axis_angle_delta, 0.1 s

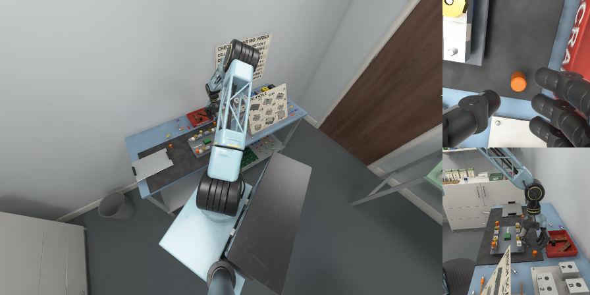R 477 -626 92, 0 0 -100, 92 -39 0, 32, tips 0 -29 176, 30 27 178, 0 27 178, -30 27 178. Base. Camera -24 140 969, 28 -50 -82, -87 -49 0

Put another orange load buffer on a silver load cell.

position: 0.0 0.1 -0.2; rotation: -0.08 -0.05 -1.00 0.7; gripper: 3.3; thumb: 0.0 -0.1 0.0; index: 0.0 0.0 0.1; middle: 0.0 0.1 0.1; ring: 0.0 0.0 0.0
base: 0.0 0.0 0.0
